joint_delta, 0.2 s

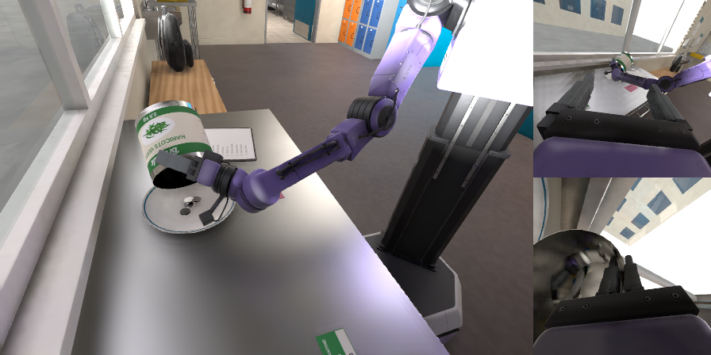R joints 36 4 -142 46 -148 60 -38, 591 -634 922, 23 -96 17, 67 28 69, 14. L joints 116 41 43 93 55 -62 77, 541 46 1115, 2 -100 -7, -100 -2 5, 94. Torso joints 786. Camera 932 -225 1257, -72 -35 -60, -47 88 5

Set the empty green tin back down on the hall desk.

R497470546580566423485486 L501501500502500500499500
